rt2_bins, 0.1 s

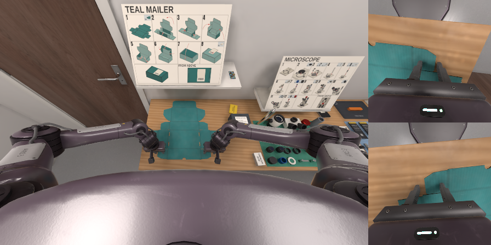R 341 -158 18, 0 9 -100, 1 100 9, 52. L 344 153 19, -1 -9 -100, 0 100 -9, 38. Base. Head 0 60. Camera 123 0 770, 50 0 -87, 0 -100 0

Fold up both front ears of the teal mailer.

0 128 128 127 128 128 128 166 128 128 127 128 128 128 168 128 128 128 128 128
